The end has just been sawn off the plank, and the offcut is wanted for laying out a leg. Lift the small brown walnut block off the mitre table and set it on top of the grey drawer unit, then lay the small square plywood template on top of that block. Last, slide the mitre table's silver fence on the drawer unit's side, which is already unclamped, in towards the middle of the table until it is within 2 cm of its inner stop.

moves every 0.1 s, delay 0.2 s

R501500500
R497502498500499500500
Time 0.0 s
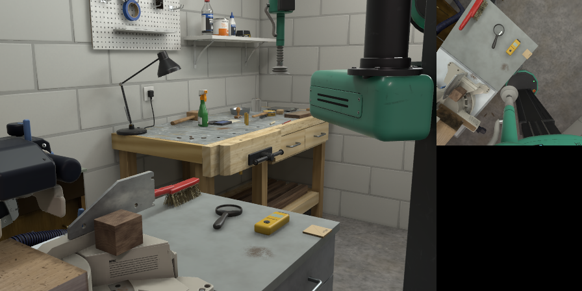C511 R535503489500600500599500516040e581395436

R490506494500497500500
R481512489500494500500
R473517485500492500500
R466521482500491501500
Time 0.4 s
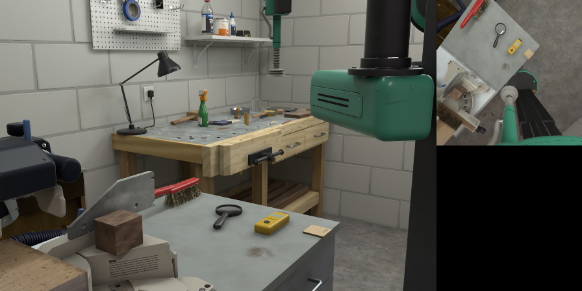C511 R532505488501600500598499518040e580396437

R462524480500490501500
R460524479500489501500
R460524479500488501500
R461525479499488501500
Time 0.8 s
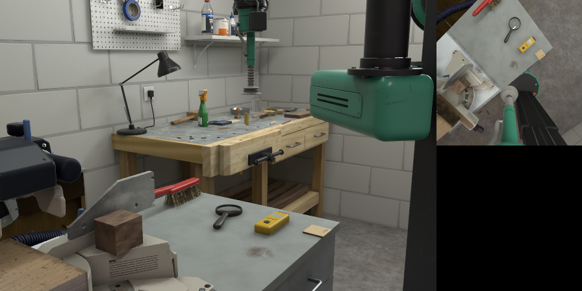C511 R516515480501600500595499532040e570399440

R461525478499489501500
R460524478500489501500
R460524479500489502500
R460525479500489502500
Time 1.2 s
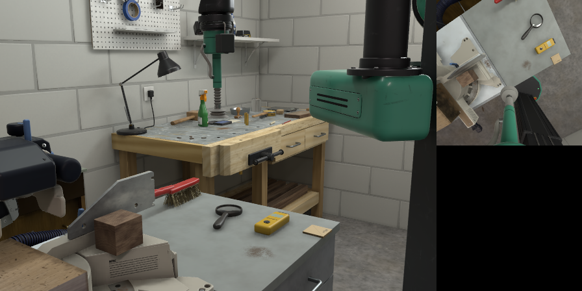C511 R498525471502600500588499548040e556406443

R460525478500489501500
R460524478499488501500
R460525479499488501500
R461526479500489502500
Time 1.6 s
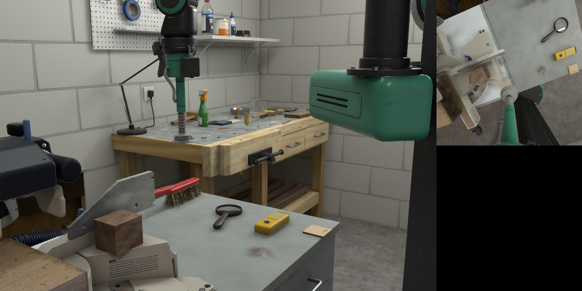C511 R483535463501600501580499560040e541416441

R461526479500489502500
R463526480500489501500
R467526482500491501500
R474522486500493501500
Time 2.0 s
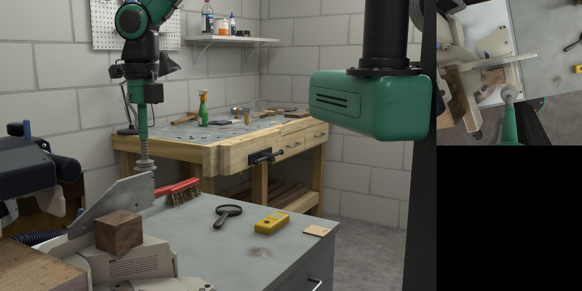C511 R463548453501600500567499574040e528430439

R481515490500494502500
R489509494
hold
hold
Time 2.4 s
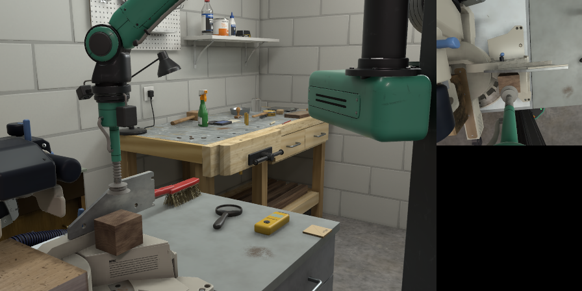C511 R452557448501600500559499581040e520444436

hold
hold
hold
hold
hold
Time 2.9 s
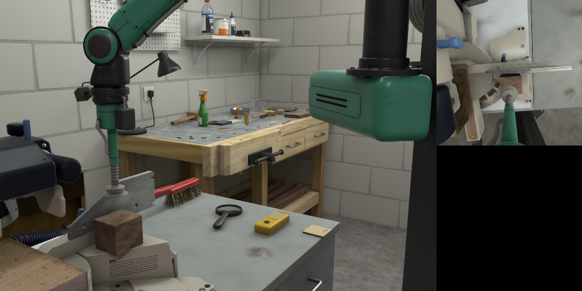C511 R452557447500600500559500581040e519445435

R502498500
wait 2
R501501501
R501506502
R502511503
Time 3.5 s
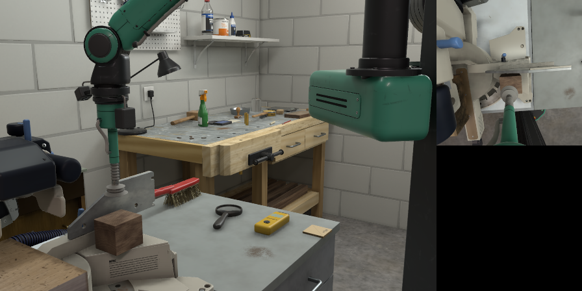C511 R452557447500600500559500581040e519445435

R502518504
R502522505500500500460
R501520504
R501515502
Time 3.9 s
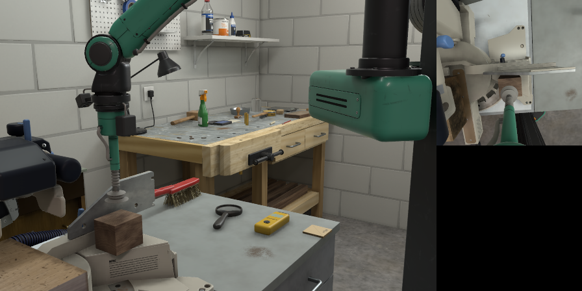C511 R452562448500600500559500581040e518448436

R501511500
R501509500
hold
hold
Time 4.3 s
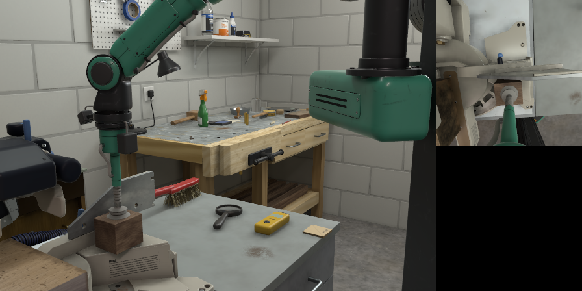C511 R452569449500600500559500581000e517454437

hold
R501497500
R503489500
R505479503
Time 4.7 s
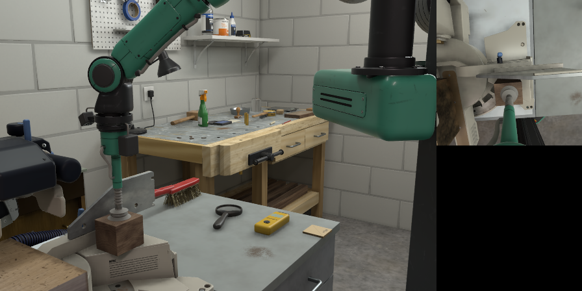C511 R452570449500600500559500581000e516456437

R510475507
R519482517
R526492528
R531500536
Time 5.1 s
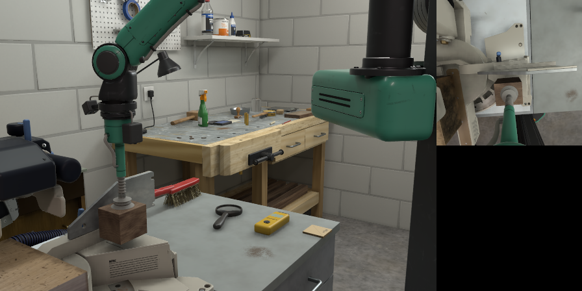C511 R455563450499600501559500581000e519448437

R533504541
R535506542
R536506542
R535506542
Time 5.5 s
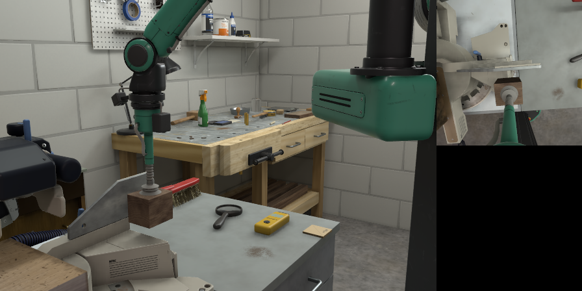C511 R468562464499600500559500581000e524440445

R535507543
R535506543
R536506542
R536507542
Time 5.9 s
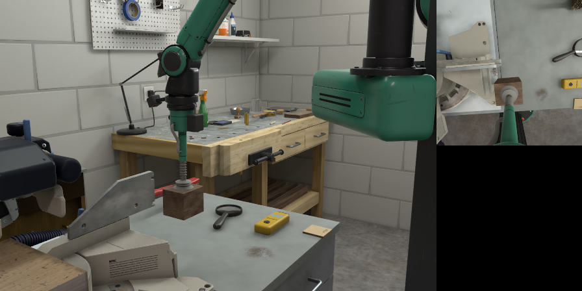C511 R483564481499600500559501581000e531437456

R535508542
R534513542
R533519539
R527528531
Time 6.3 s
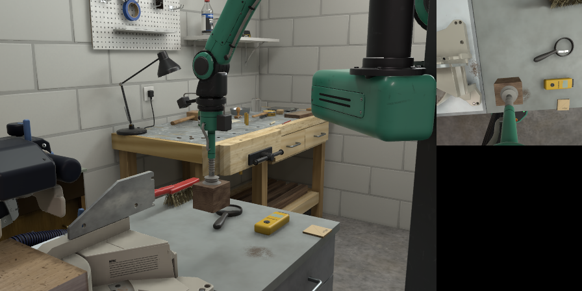C511 R497567497499600500559501581000e538437467

R518534523
R510541513
R503542506
R500536502
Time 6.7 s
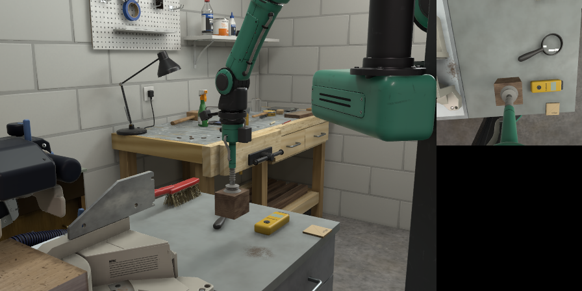C511 R511579512500600499559501581000e542446477

R499526501
R500518501
R500514501
R500508501
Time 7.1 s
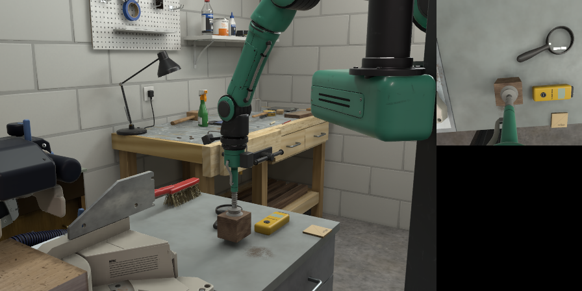C511 R512594513500600500559500581000e541459480

hold
hold
R500503501500501500530
hold
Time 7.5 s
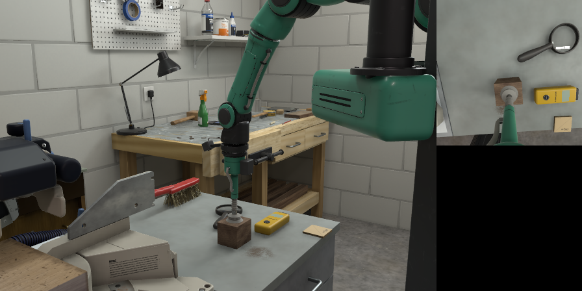C511 R512597513500600500559500581000e540462481

hold
R501502500
R502497498
R503495498
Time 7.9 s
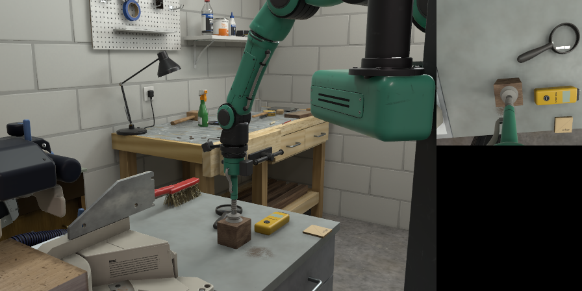C511 R511598514500600500559500581040e540463481

R503491498
R503485500
R508482502
R518484503
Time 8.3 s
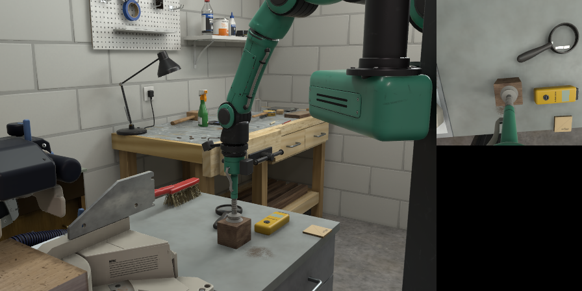C511 R512597513500600500559500580040e541461480

R529489506
R539495509
R547498511
R551499512
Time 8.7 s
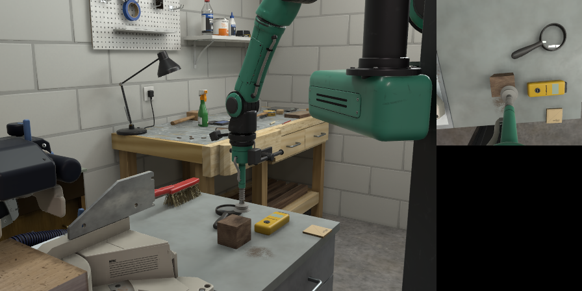C511 R518590515500600500559500580040e545454482

R552499513
R552500512
R551500513
R551501512
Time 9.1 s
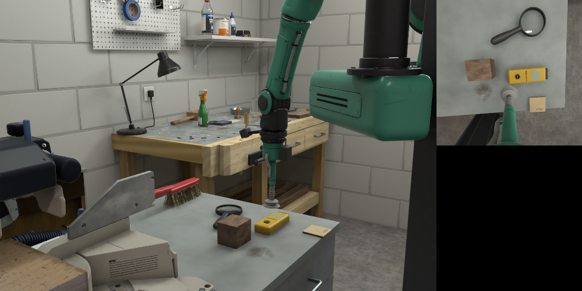C511 R539590520499600500559501581040e557450488

R548505511
R543512510
R533518508
R522518504
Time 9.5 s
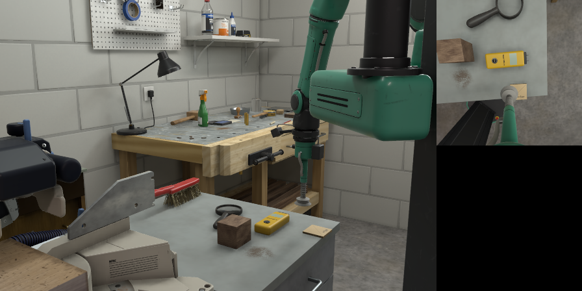C511 R558591525499600500559501581040e570450493

R512512502
R505505500
hold
hold
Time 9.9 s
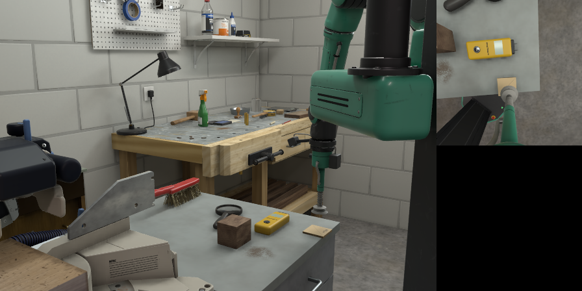C511 R571598528500600499559501580040e577456497

hold
hold
R499508499
R497518498500500500460
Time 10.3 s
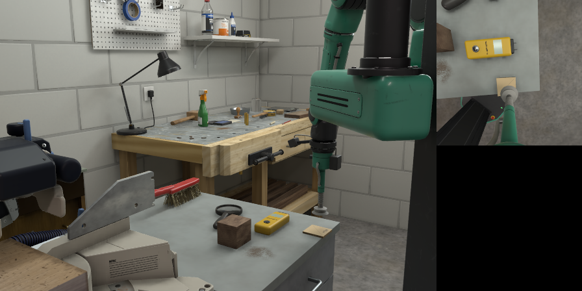C511 R571599528500600500559500581040e577456497

R496523496
R497523498
R499519498
R500514499
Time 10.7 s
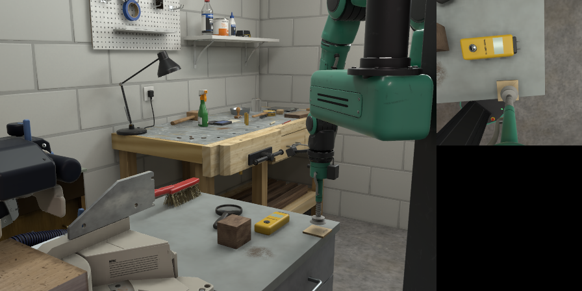C511 R569606527500600500559500581000e575462497

R501507499
hold
hold
hold
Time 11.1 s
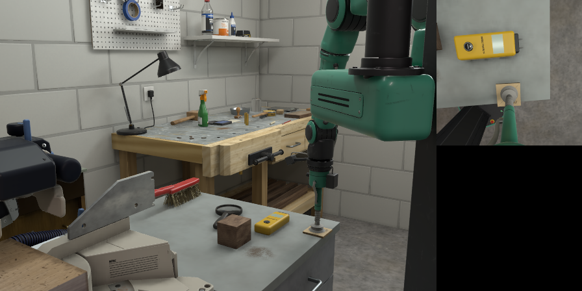C511 R569611527500600500559500581000e575468498

R501496500
R500487500
R494476500
R487470497500499500500
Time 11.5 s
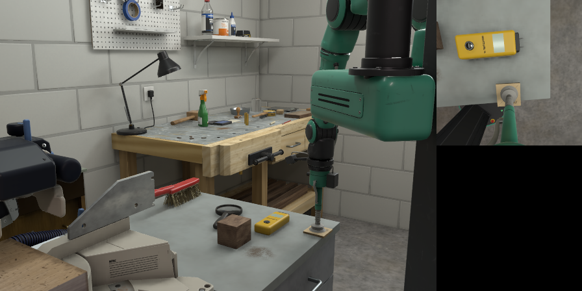C511 R569610526500600500559500580000e575468498

R476466494
R466466492499499500500
R459471491
R454479489499499500500
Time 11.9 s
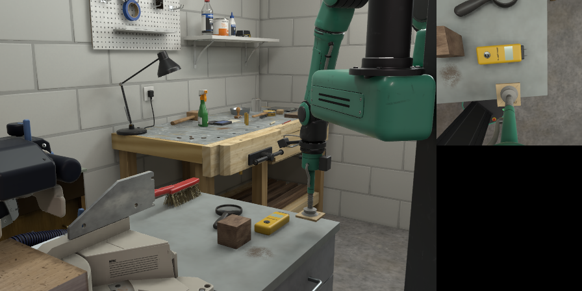C511 R561596525500600501559499581000e571456495

R451488488
R450494488499499501500
R450499488499499501500
R450500489
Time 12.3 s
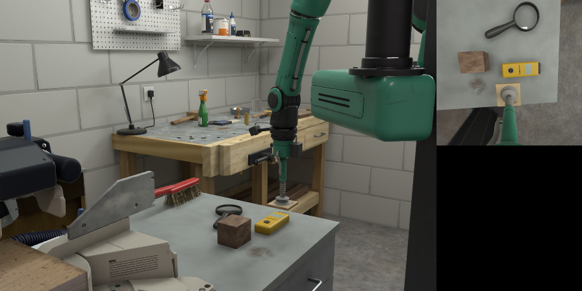C511 R541588520501600501558499582000e559449488

R452501489500499501500
R457501490
R467501492
R477501495
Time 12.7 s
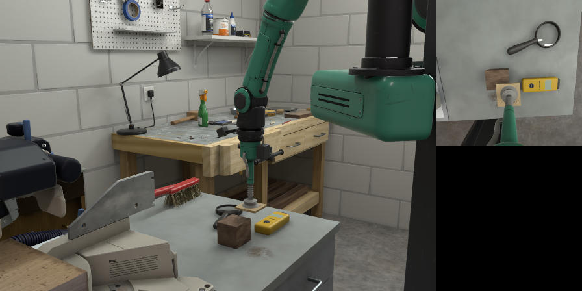C511 R520588515501600500556499583000e547452482

R489501498
R496500501
hold
hold
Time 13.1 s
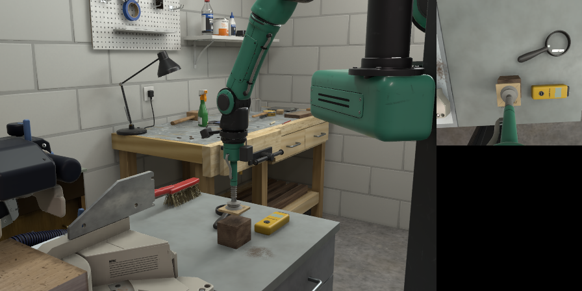C511 R511589513500600500556500583000e541454479

hold
hold
R501501501
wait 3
R501506502
R501511502
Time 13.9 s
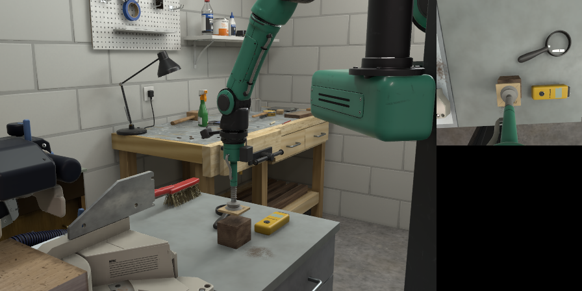C511 R511589513500600500556500583000e541455479

R501514502
R501513502
R501511501
R501509501
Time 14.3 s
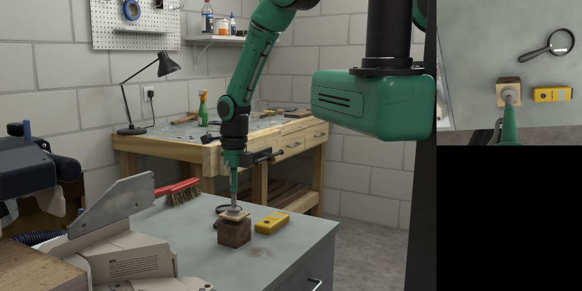C511 R511593513500600500556500583000e541458479

R501506501
hold
hold
R501502501500500500530
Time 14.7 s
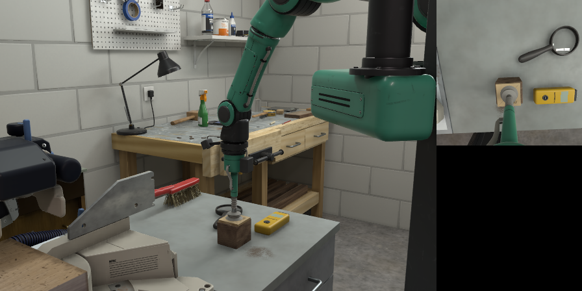C511 R511596513500600500556500583000e541461480

hold
hold
R501502501
R501498500
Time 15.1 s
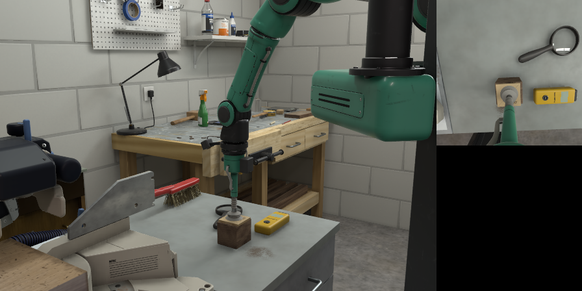C511 R511596513500600500556500583040e541461480

R502496499
R502491499
R502485499
R498478499
